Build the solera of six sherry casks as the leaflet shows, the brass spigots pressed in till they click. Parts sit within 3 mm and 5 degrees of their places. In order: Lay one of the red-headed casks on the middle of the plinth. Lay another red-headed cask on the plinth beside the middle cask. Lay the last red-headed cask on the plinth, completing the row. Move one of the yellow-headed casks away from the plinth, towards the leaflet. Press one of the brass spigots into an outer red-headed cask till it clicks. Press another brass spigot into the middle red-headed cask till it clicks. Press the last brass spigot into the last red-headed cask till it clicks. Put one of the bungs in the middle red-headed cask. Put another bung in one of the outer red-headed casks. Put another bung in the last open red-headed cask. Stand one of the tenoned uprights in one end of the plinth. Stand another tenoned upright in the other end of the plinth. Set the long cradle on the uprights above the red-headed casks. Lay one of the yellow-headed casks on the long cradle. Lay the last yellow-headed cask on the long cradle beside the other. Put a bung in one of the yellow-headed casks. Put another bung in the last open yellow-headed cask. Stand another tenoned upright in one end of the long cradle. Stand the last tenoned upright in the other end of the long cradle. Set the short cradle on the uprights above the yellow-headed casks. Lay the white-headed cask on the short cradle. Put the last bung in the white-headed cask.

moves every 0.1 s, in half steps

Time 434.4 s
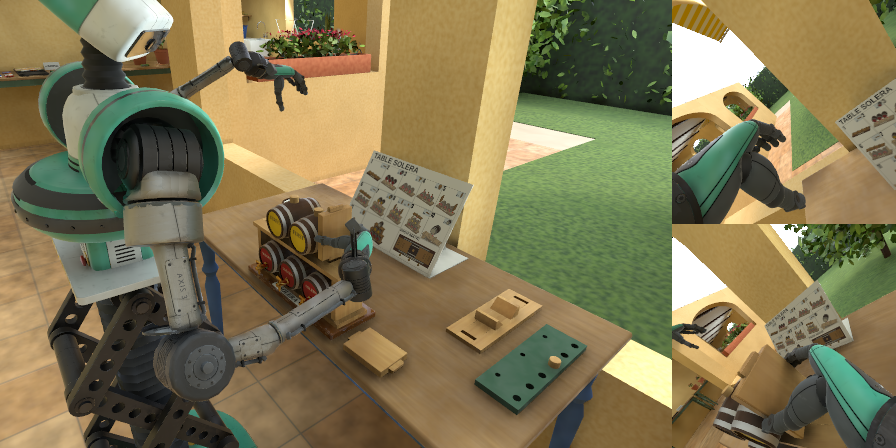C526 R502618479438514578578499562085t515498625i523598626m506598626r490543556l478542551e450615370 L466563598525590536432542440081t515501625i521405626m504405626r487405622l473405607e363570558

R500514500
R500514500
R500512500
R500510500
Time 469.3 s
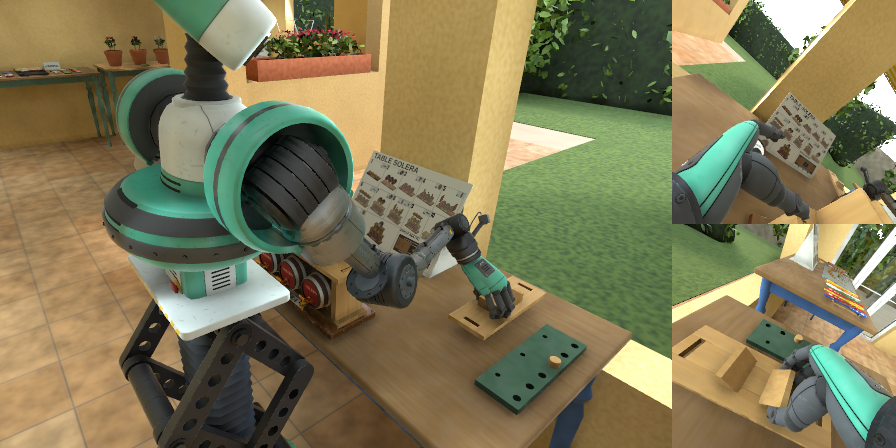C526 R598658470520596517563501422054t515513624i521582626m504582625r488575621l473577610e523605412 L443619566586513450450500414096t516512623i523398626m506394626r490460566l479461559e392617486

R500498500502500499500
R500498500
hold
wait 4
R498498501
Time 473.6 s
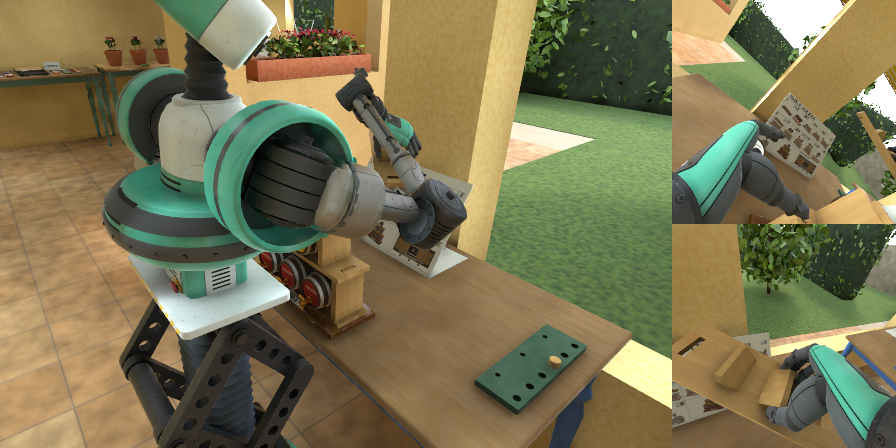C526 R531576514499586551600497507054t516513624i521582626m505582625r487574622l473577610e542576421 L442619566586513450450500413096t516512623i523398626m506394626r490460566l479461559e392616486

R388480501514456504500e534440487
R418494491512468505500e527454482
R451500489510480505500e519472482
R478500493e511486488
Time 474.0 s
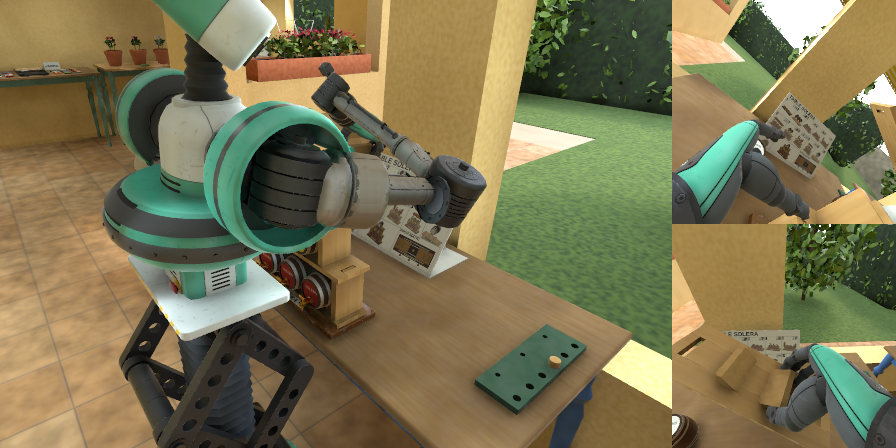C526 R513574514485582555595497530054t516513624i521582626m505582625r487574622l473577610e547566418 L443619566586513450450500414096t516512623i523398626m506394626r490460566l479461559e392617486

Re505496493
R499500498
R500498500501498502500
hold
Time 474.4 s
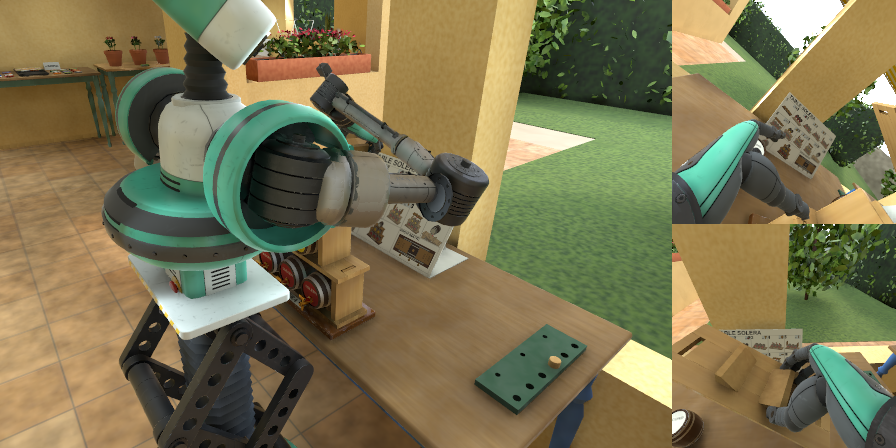C526 R512574514484582555595497532054t516513624i521582626m505582625r487574622l473577610e548565417 L442619566586513450450500413096t516512623i523398626m506394626r490460566l479461559e392616486

R495498497498498501500
R470504489493490498500e501482507
R429514471482474491500e500456516
R398530448470460483500e497436521
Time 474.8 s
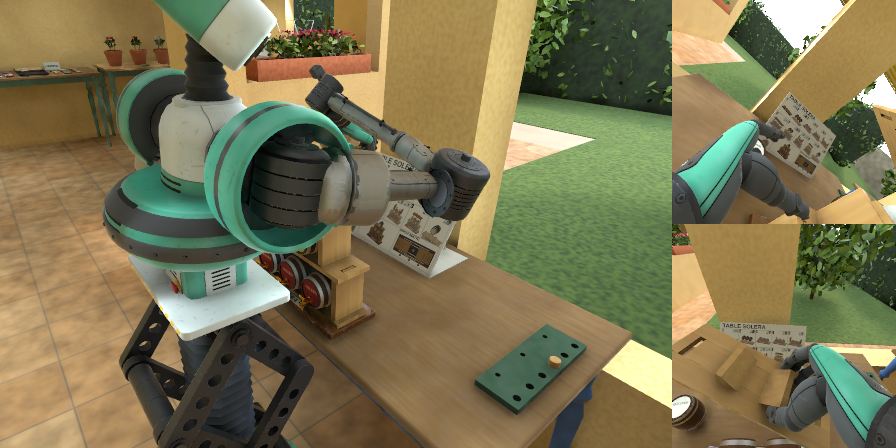C526 R505576511481585549592497540054t516513624i521582626m505582625r487574622l473577610e548561419 L443619566586513450450500414096t516512623i523398626m506394626r490460566l479461559e392617486

R395544429461456478500t502532493i499480496m499489498r500501500e494428521
R418548425461462478500e491432518
R455536444471474485500e493452511
R484516472486488493500e500480503
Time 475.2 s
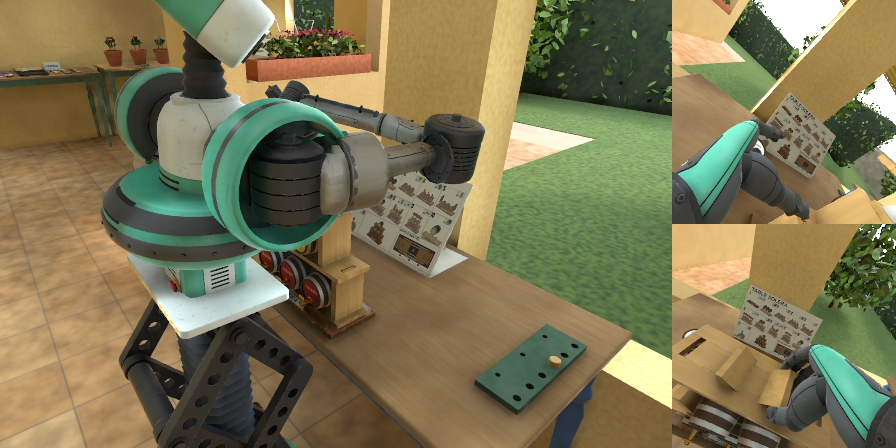C526 R488586497486597521578498563054t515513624i520582625m504582625r487575622l473577610e546548423 L442619566586513450450500414096t516512623i523398626m506394626r490460566l479461559e392616486

Re498492501
R502496499
hold
Rt502531493i500480497m501489498
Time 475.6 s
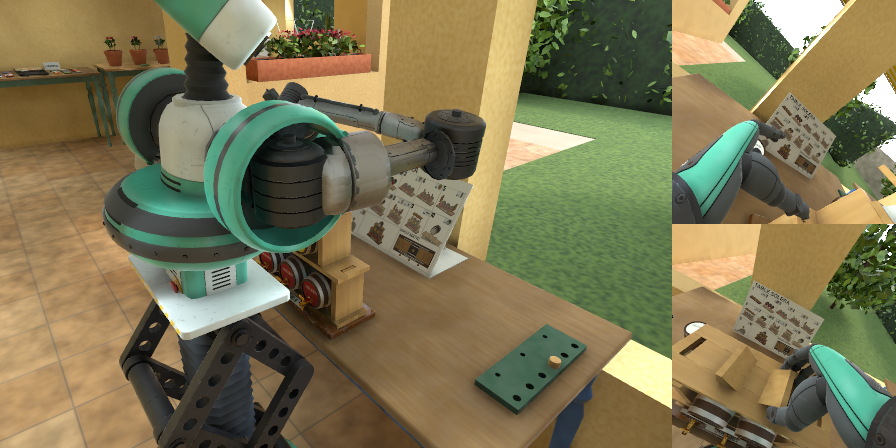C526 R488587495486597519577499564054t515513624i520582625m503582625r487575622l473577610e546547423 L443619566586513450450500413096t516512623i523398626m506394626r490460566l479461559e392616486

R500502500501500502500
R500508500
R502516499501500502500
R500522497
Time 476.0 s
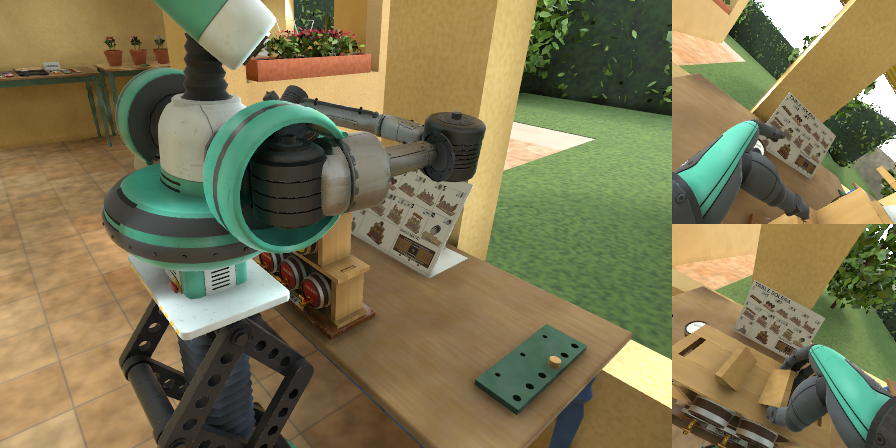C526 R488589495485597519577499564054t515513624i521582625m504582625r488575622l473577610e547549422 L442619566586513450450500413096t516512623i523398626m506394626r490460566l479461559e392616486

R499522498501500502500
R497518500
R500510500
R500504500
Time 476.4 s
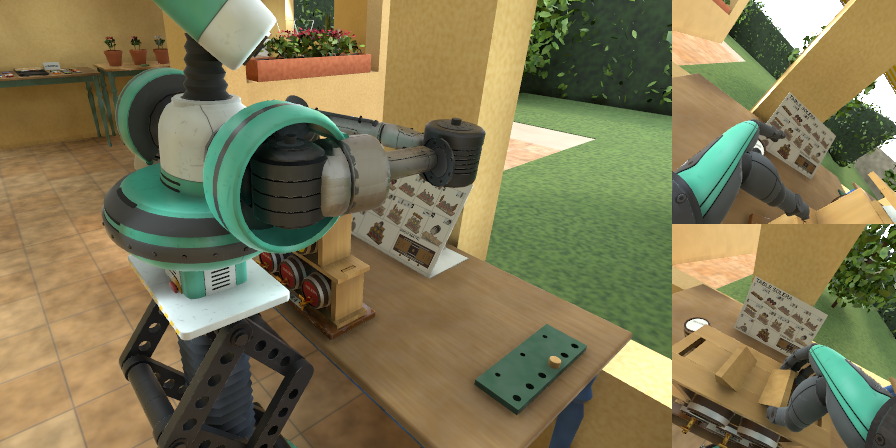C526 R487593495485597520577499564054t515513624i521582625m504582625r488575622l473577610e547551422 L442619566586513450450500413096t516512623i523398626m506394626r490460566l479461559e392616486

hold
hold
hold
R500500500
R500504500500498500500
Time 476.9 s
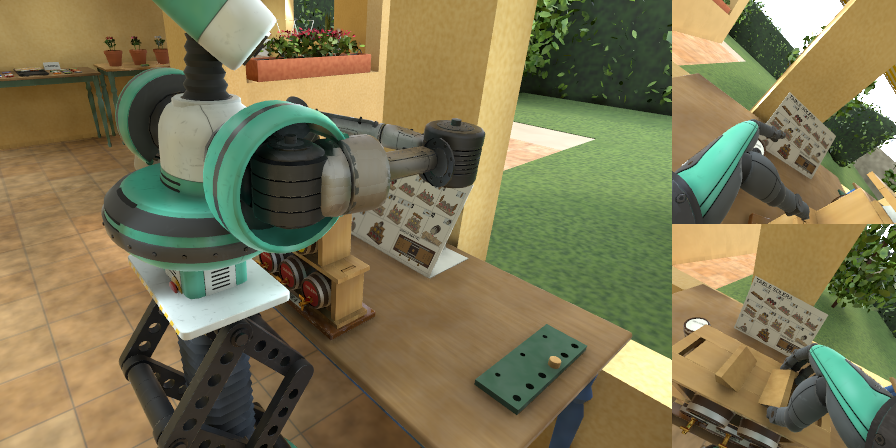C526 R488593496485597520577499564054t515513624i521582625m504582625r488575622l473577610e547551422 L442619566586513450450500413096t516512623i523398626m506394626r490460566l479461559e392616486

R500510500
R500514500502498499500t501531493
R500514500
R499512498
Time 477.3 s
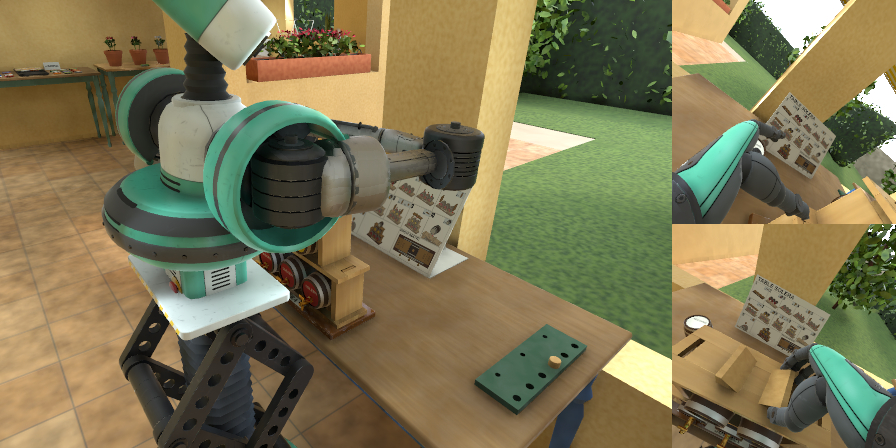C526 R488596496485597520576498565054t514513624i521582625m504582625r488575622l473577610e547552422 L442619566586513450450500413096t516512623i523398626m506394626r490460566l479461559e392616486

R499510498
R500508500
R500504500
R500502500
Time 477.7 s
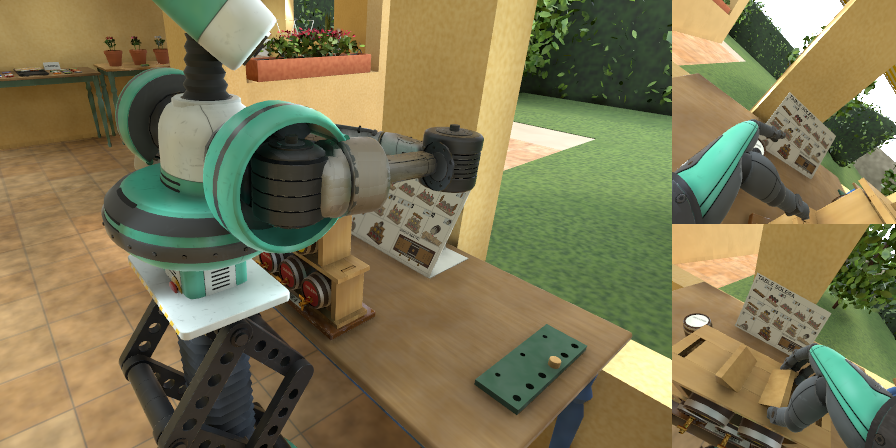C526 R487598496485597520576498565054t515513624i520582625m504582625r487575622l473577610e547553422 L442619566586513450450500413096t516512623i523398626m506394626r490460566l479461559e392616486

hold
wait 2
R500500500
R500502500
R500506500
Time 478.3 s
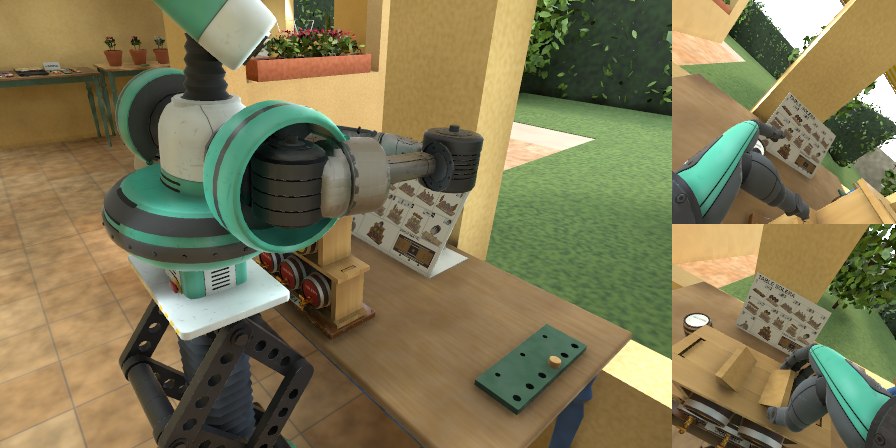C526 R487599496485597520576498565054t515513624i520582625m504582625r487575622l473577610e547554422 L442619566586513450450500413096t516512623i523398626m506394626r490460566l479461559e392616486

R500506500t501524496i500485498m500492498
R502504499t500508500i500495500m500497500
Rt500499500i500501500m500501500l500501500
Rt500499500i500501500m500501500r500502500l500502500
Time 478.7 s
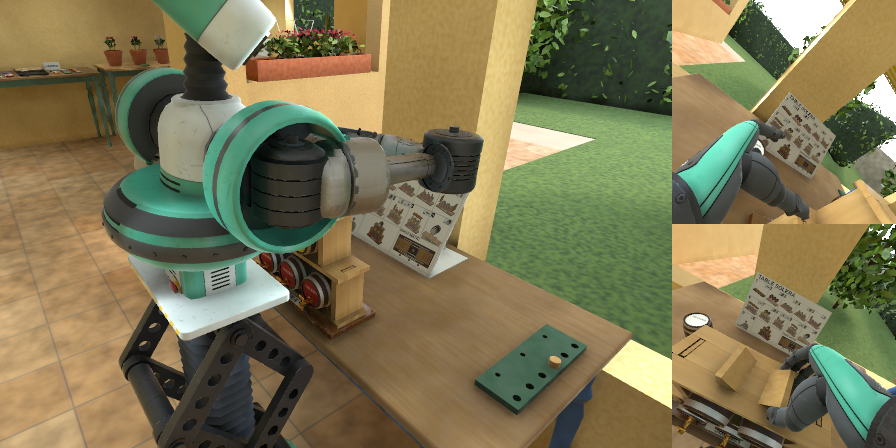C526 R488599496485597520576498565057t515511625i521583626m504583625r488575622l473577610e547554422 L442619566586513450450500413096t516512623i523398626m506394626r490460566l479461559e392616486

Rt500499500i500502500m500502500r500503500l500503500
Rt500498500i500502500m500503500r500504500l500503500
Rt500494499i500506500m500506500r500509500l500507500
R500502500t500489500i500510500m500513500r500517500l500514498
Rt500489500i500510500m500516500r500519500l500514497
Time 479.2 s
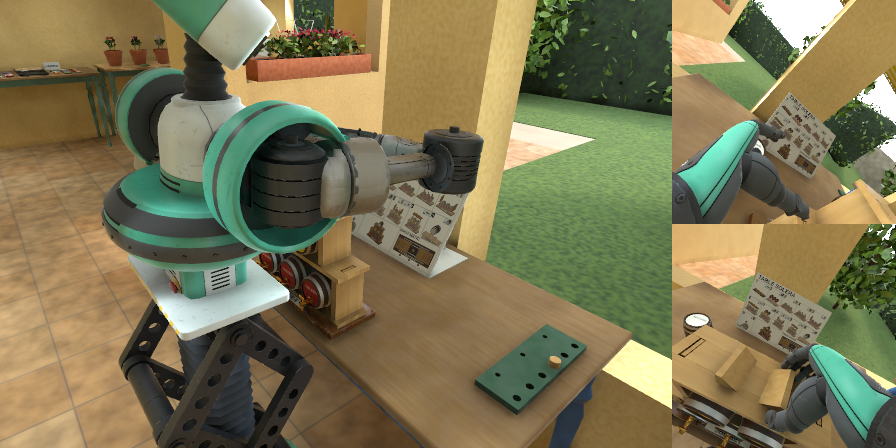C526 R487599496485597520576498565069t515505624i521590626m504589625r488583621l472586609e547554422 L442619566586513450450500413096t516512623i523398626m506394626r490460566l479461559e392616486

Rt500493500i500505499m500515499r500520499
Rt500498500i500501500m500510499r500514498
Rm500499500r500507499
Rt500501500m500493501r500496501
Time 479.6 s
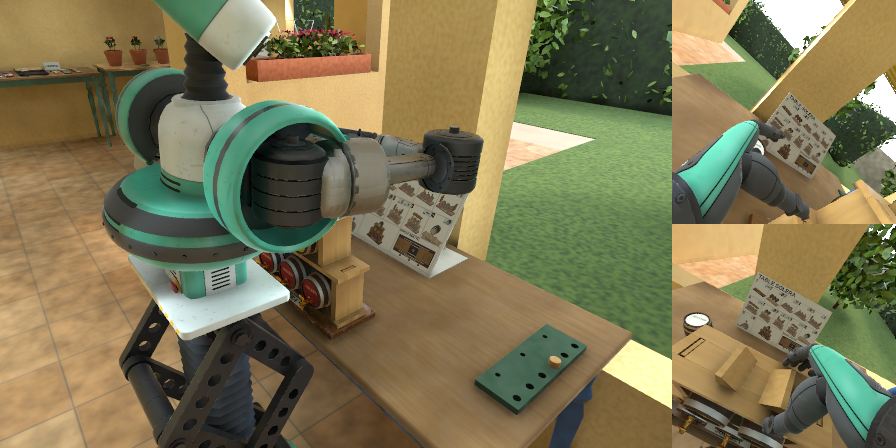C526 R487600496485597520576498565086t515498624i521595626m504604624r488603620l472595607e547554422 L442619566586513450450500413096t516512623i523398626m506394626r490460566l479461559e392616486

Rm500491501r500492501
R499498498r500493501
hold
R500498500m500498500
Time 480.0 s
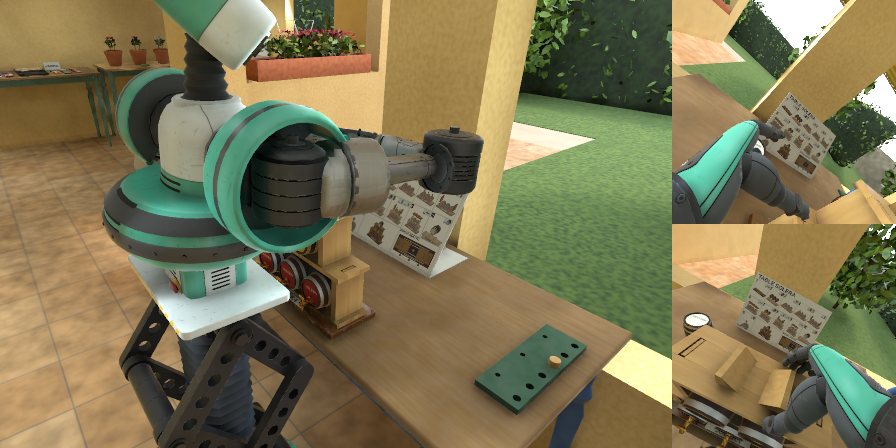C526 R488600496485597520576498565081t515500624i521595626m504596625r488595621l472595607e547554422 L442619566586513450450500413096t516512623i523398626m506394626r490460566l479461559e392616486

Rm500497500
hold
R499496498
R499492498m500497500
R499482498
R500474500m500500499
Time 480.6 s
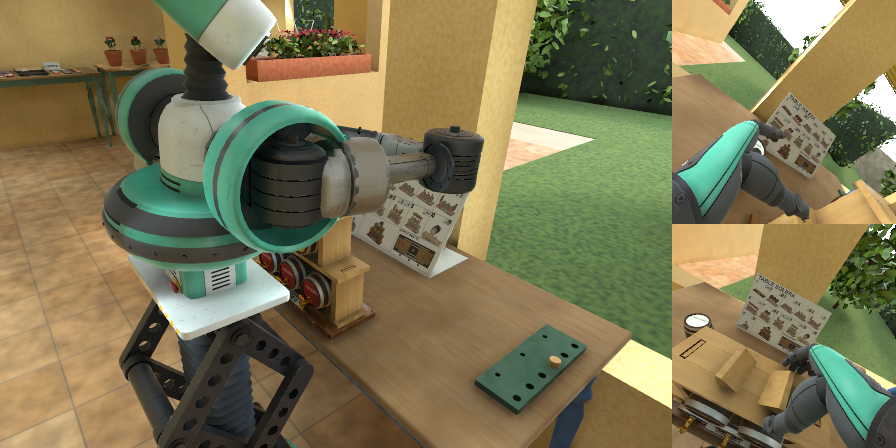C526 R487598496485597520576498565079t515500624i521595626m504593625r488595621l472595607e547554422 L442619566586513450450500413096t516512623i523398626m506394626r490460566l479461559e392616486

R502468499m500501500e498478501
R502464499
R500468500
R500476500
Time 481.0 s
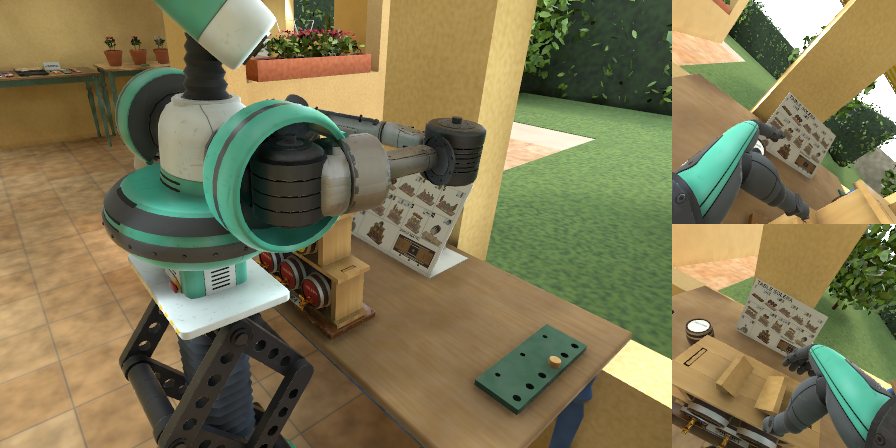C526 R487591496485597520576498565080t515500624i521595626m504594625r488595621l472595607e547550422 L442619566586513450450500413096t516512623i523398626m506394626r490460566l479461559e392616486

R500486500
hold
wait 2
Lt499504499i500492497m500498499r500500501
Lt499511495i499484493m500491495r499499515l500501504
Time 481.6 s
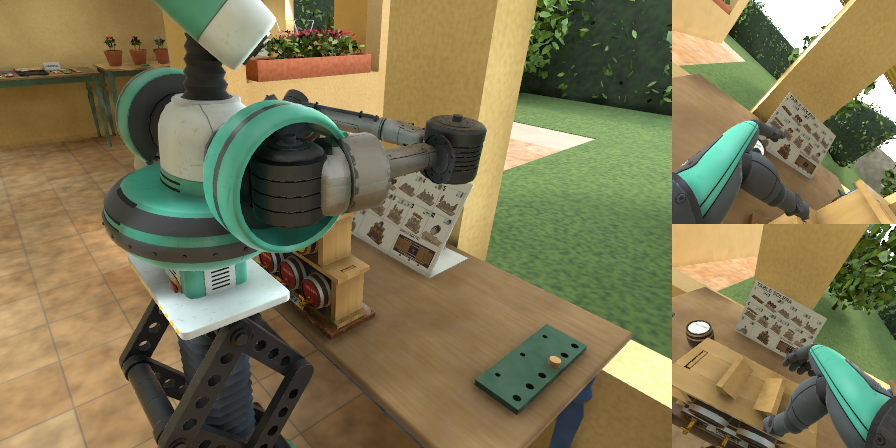C526 R487590496485597520576498565080t515500624i521595626m504594625r488595621l472595607e547549422 L442619566586513450450500413096t516512623i523397625m506394625r490460566l479461559e392616486

Lt500519489i499476486m499483489r496476542l499494529
Lt502519486i498478485m498482487r494436546l494461545
Lt501514488r497418525l491420525
Lm499490492l491423500
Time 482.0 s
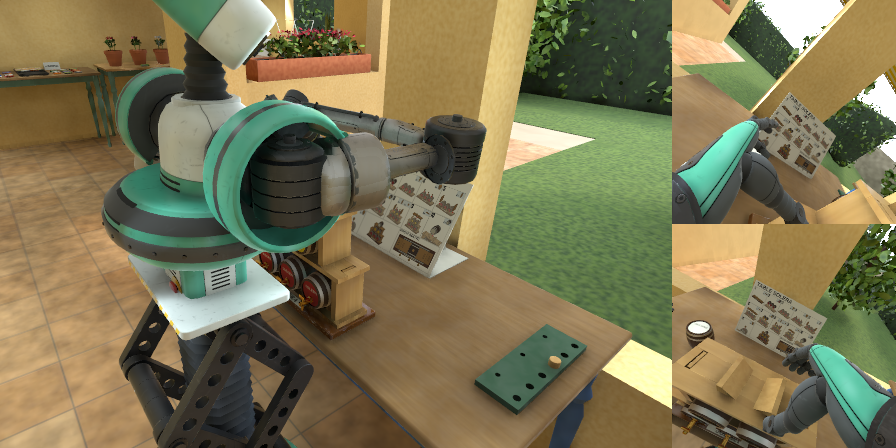C526 R487590496485597520576498565080t515500624i521595626m504594625r488595621l472595607e547549422 L442619566586513450450500414096t516533610i521373612m504375613r485405617l474426606e392616486

Lt496503497i500497495r503471492
Lt499501498r502485492l500487489
R502496499 Lt500501499m500499499r501491495l500494493
R510488497 Ll500495494
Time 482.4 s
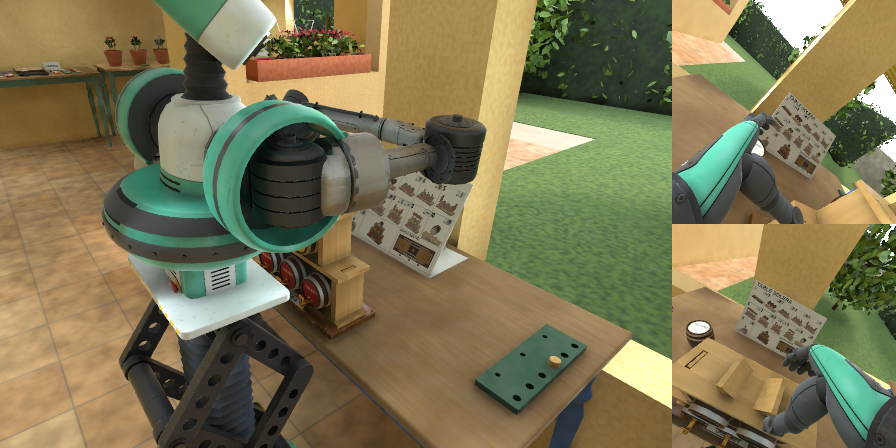C526 R488589496485597520576498565080t515500624i521595626m504594625r488595621l472595607e547549422 L442619566586513450450500413096t515536606i521371607m504369608r488371605l470379588e392616486

R522476492
R544460484
R563448475501498502500
R576442469
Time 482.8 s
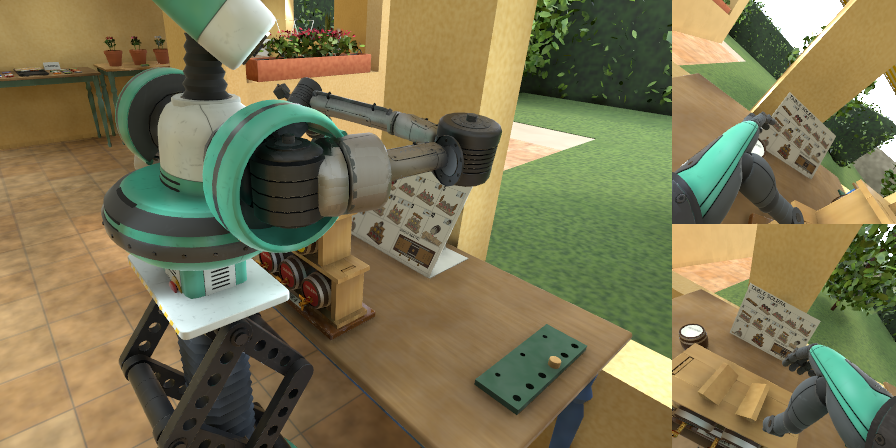C526 R496582493485597520576498565080t515500624i521595626m504594625r488595621l472595607e552547414 L442619566586513450450500413096t515537606i521370607m504370608r487369605l469375583e392616486

R584442466
R588444465e528484413
R590446463e521486414
R591450462e514486415
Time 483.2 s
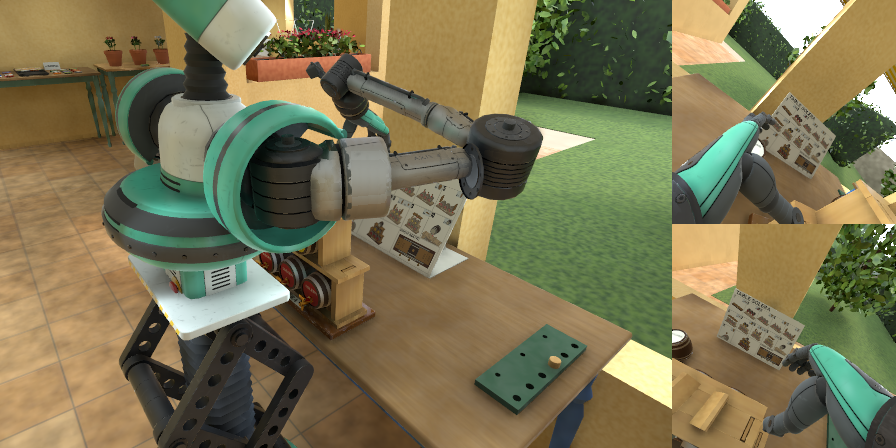C526 R514570485485597521575498566080t515500624i521595626m504594625r488595621l472595607e558544396 L442619566586513450450500414096t515537606i521370607m504370608r487369605l469375583e392616486

R591452462499502498500
R591452462499502493500
R591454462502504487500
R591456462503506482500
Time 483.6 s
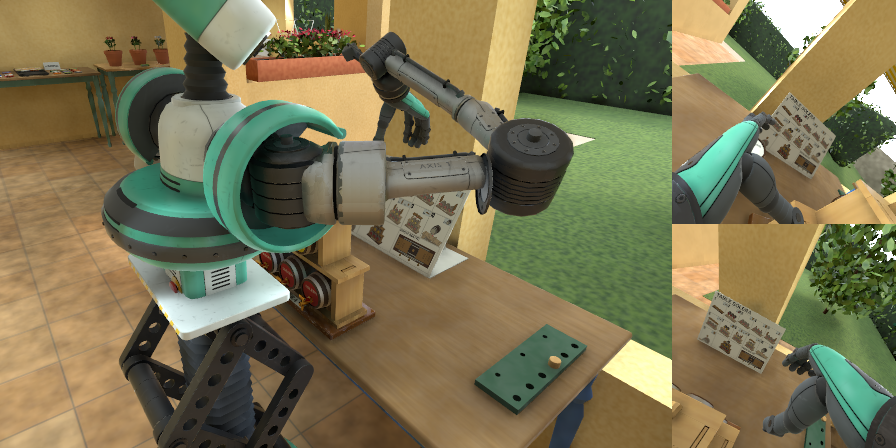C526 R533560477489597521576494565080t515500624i521595626m504594625r488595621l472595607e559543380 L442619566586513450450500414096t515537606i521370607m504370608r487369605l469375583e392616486

R591458462503506479500
R591460462502506477500
R593462461502506477500
R591462459505506478500
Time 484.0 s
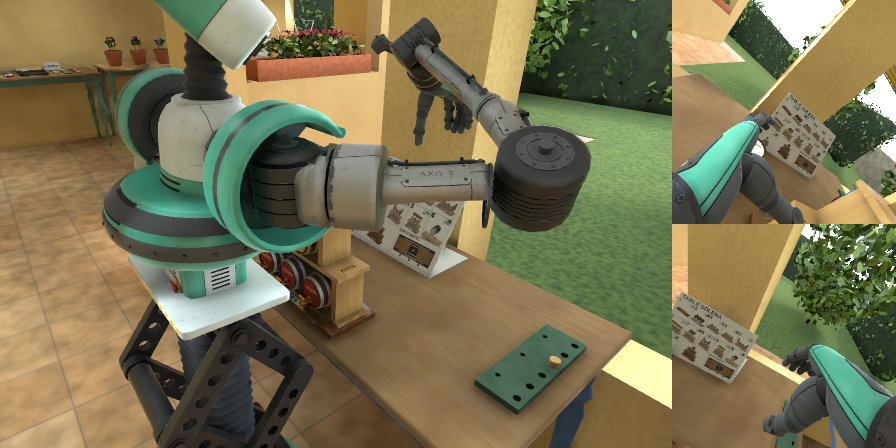C526 R552552469505597523577481561080t515500624i521595626m504594625r488595621l472595607e558542368 L442619566586513450450500413096t515537606i521370607m504370608r487369605l469375583e392616486

R593462461505508478500e486496446
R593466461503508476500
R593468461503506476500
R594470459503506476500
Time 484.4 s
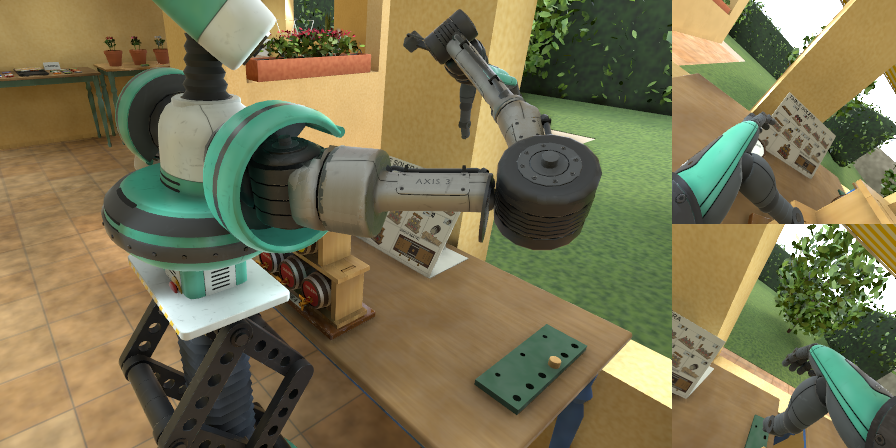C526 R572545461522594525576467557080t515500624i521595626m504594625r488595621l472595607e555542357 L442619566586513450450500413096t515537606i521370607m504370608r487369605l469375583e392616486

R594472459503508476500
R594476459503508476500
R595480461503506476500
R591486462505506478500
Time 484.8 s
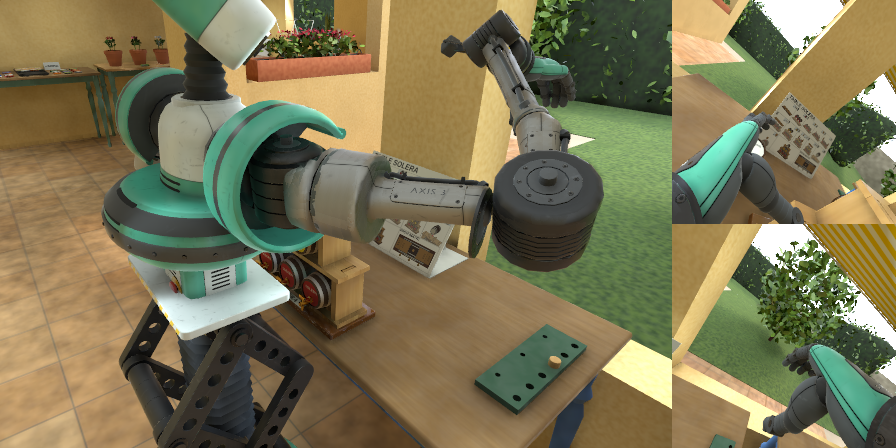C526 R593539453539589526571454552080t515500624i521595626m504594625r488595621l472595607e552544350 L442619566586513450450500413096t515537606i521370607m504370608r487369605l469375583e392616486

R582494464503506479500
R563500473503506482500
R543504482502504487500
R522504492
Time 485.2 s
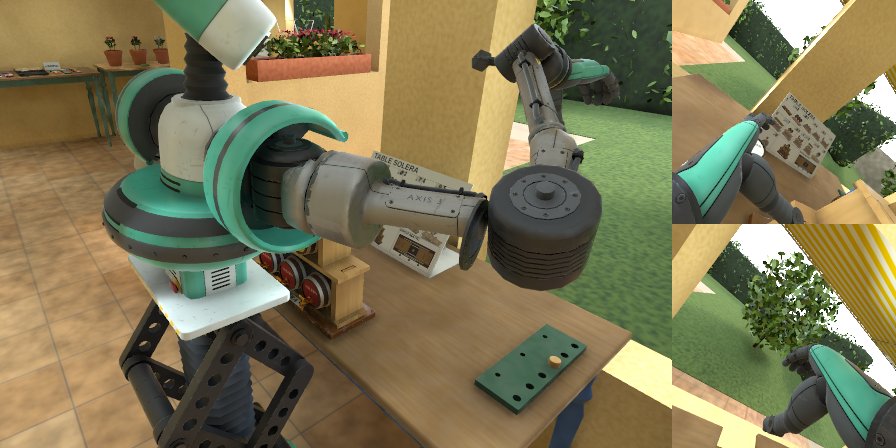C526 R607538447550583526567444549080t515500624i521595626m504594625r488595621l472595607e550546345 L443619566586513450450500413096t515537606i521370607m504370608r487369605l469375583e392616486

hold
hold
hold
B499501499
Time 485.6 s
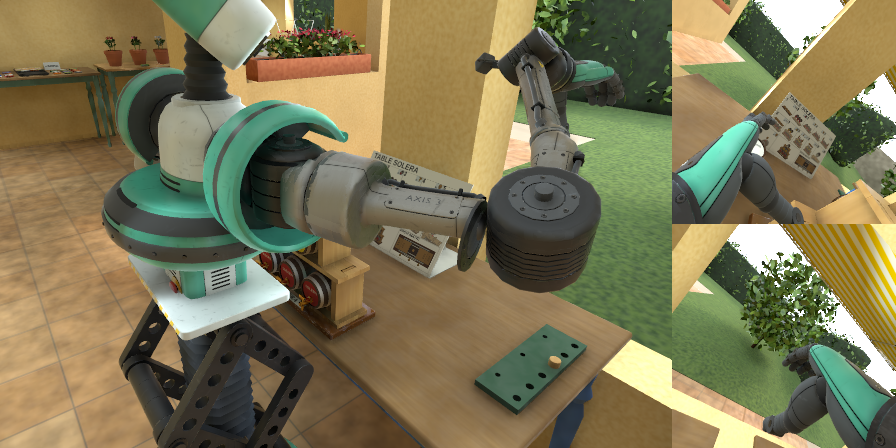C526 R608539447551582526567444548080t515500624i521595626m504594625r488595621l472595607e550546345 L442619566586513450450500414096t515537606i521370607m504370608r487369605l469375583e392616486

B498503497
B496507493
B494510489
B491514484
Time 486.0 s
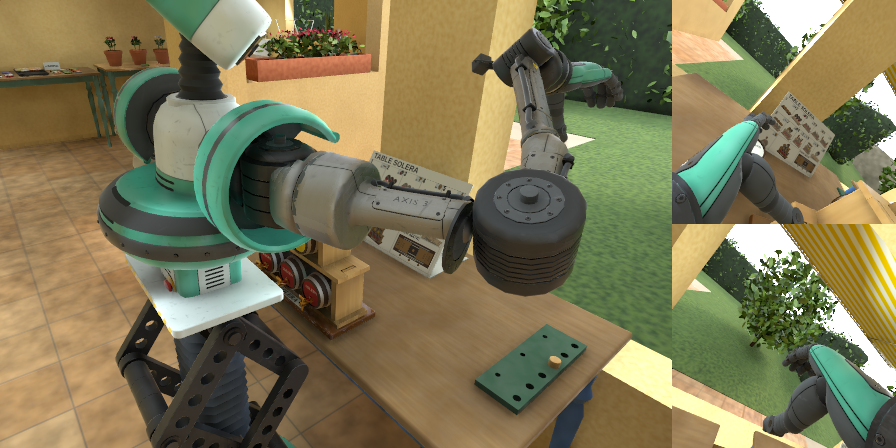C526 R605539444551582525568444547080t515500624i521595626m504594625r488595621l472595607e545546344 L443619567585513448448500415096t515537606i521370607m504370608r487369605l469375583e391616488

B489518480
B486521476
B485524473
R497498500 B483528469
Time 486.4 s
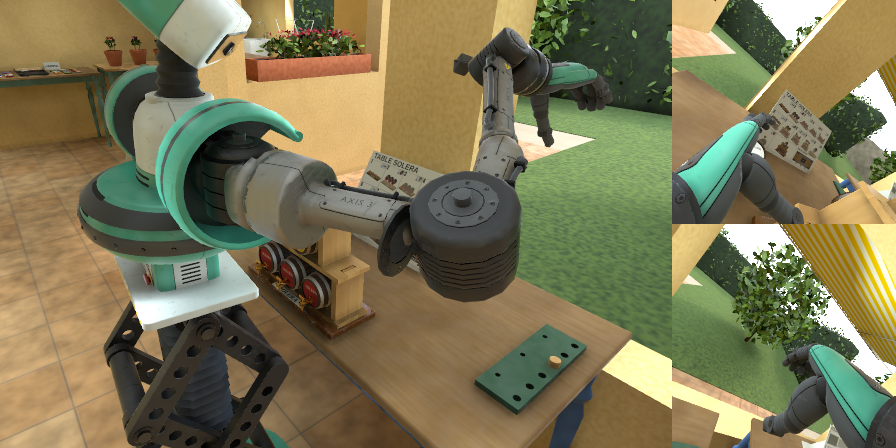C526 R596539436553582521571444542080t515500624i521595626m504594625r488595621l472595607e531546341 L443619570581513442442500419096t515537606i521370607m504370608r487369605l469375583e386616495

B481531466
B479533463
B479536460
B477539457
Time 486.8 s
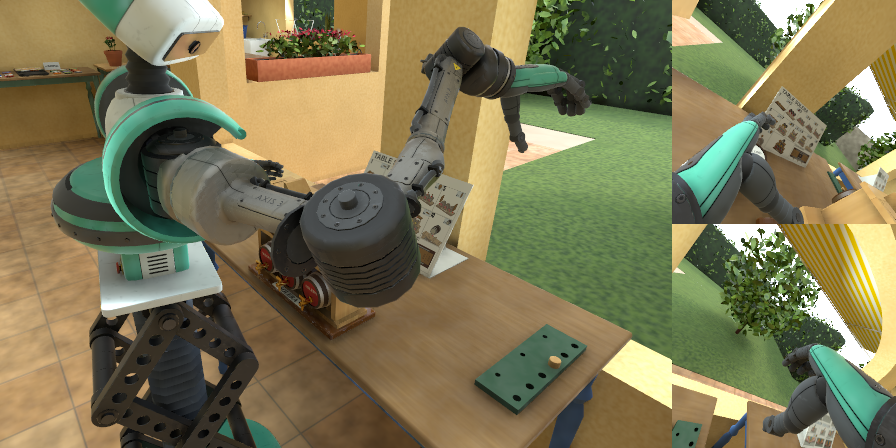C526 R581539425555582515575444534080t515500624i521595626m504594625r488595621l472595607e507546338 L444619576574513434433500426096t515537606i521370607m504370608r487369605l469375583e379616506

B476541455
B475542453
R498498501 B474544451
B473545450
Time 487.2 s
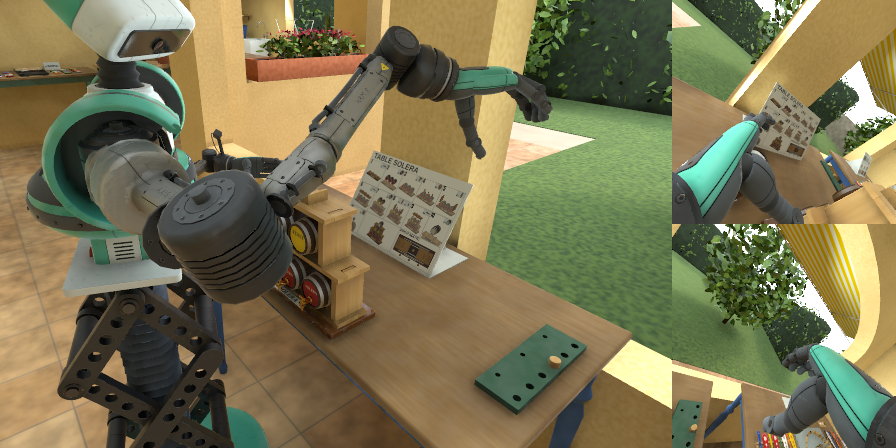C526 R561539415556582507579444523080t515500624i521595626m504594625r488595621l472595607e476546339 L446619583564513424424500436096t515537606i521370607m504370608r487369605l469375583e372616522

B472546449
B472547448
B472548448
B473547448
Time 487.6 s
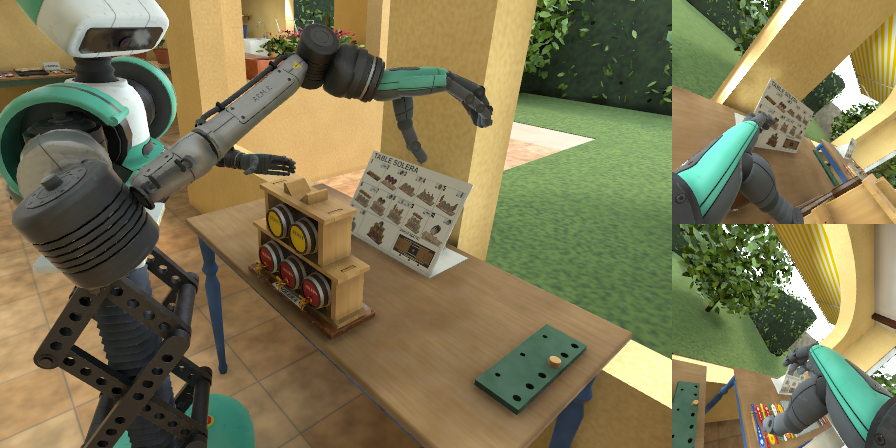C526 R538538406557582499582443511080t515500624i521595626m504594625r488595621l472595607e442546344 L449619590552513415415500448096t515537606i521370607m504370608r487369605l469375583e367616541

B472547448
B472546449
B473545450
B474544451
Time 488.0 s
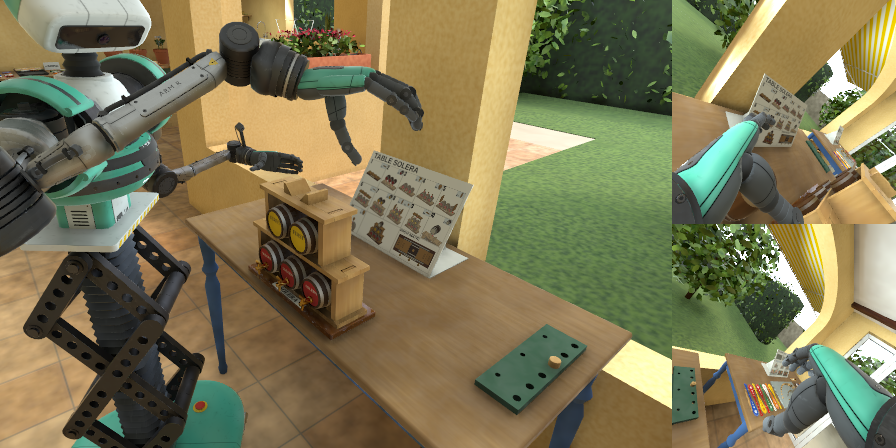C526 R514538401556582490582443499080t515500624i521595626m504594625r488595621l472595607e410546354 L453619596539513409408500461096t515537606i521370607m504370608r487369605l469375583e365616560

B475543453
B476541455
B477539457
B478537459
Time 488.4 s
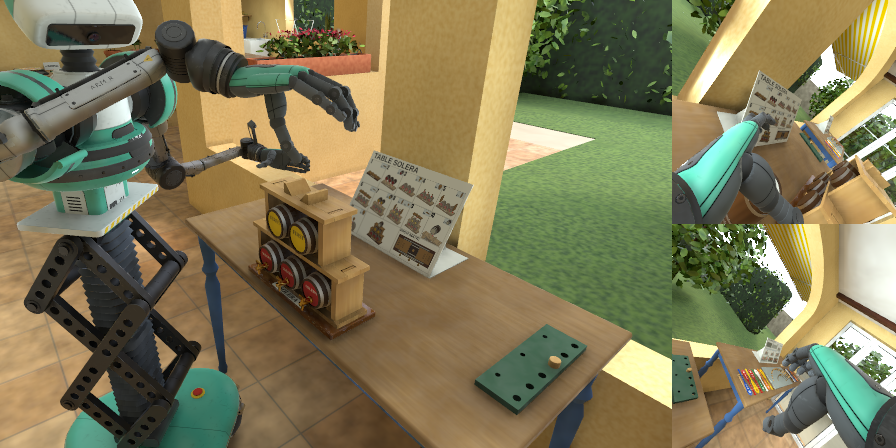C526 R493538401554582483582444488080t515500624i521595626m504594625r488595621l472595607e383546367 L458619601527513405404500473096t515537606i521370607m504370608r487369605l469375583e366616577

B479534462
B481531466
B483528469
B485525472
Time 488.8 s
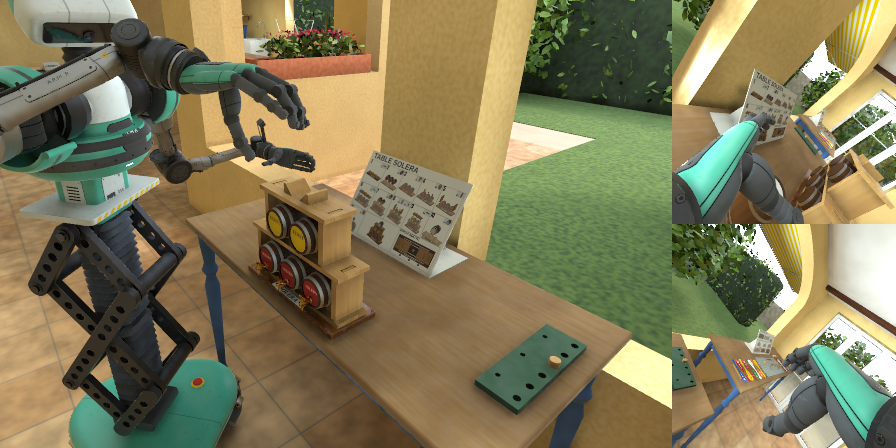C526 R477538401553582478580443480080t515500624i521595626m504594625r488595621l472595607e364546379 L461619605517513402402500483096t515537606i521370607m504370608r487369605l469375583e368616590

B486521476
B488518480
B491515483
B493511487
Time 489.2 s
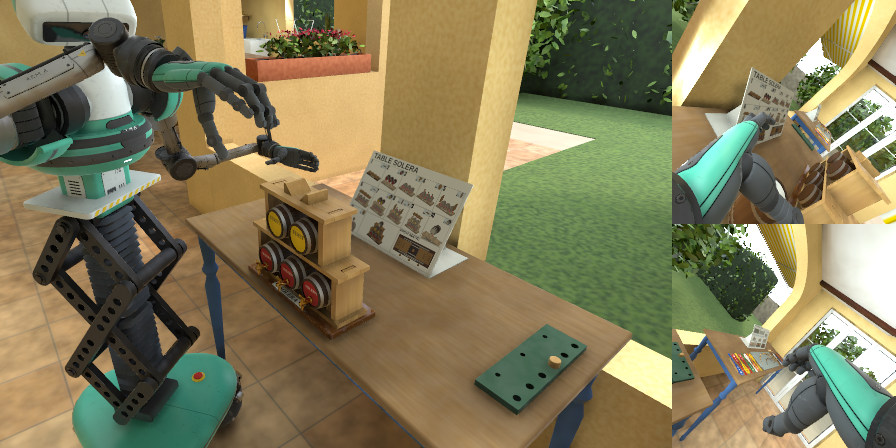C526 R467538403551582475579443476080t515500624i521595626m504594625r488595621l472595607e352546387 L464619606512513402401500488096t515537606i521370607m504370608r487369605l469375583e370616598

B495507492
hold
hold
hold
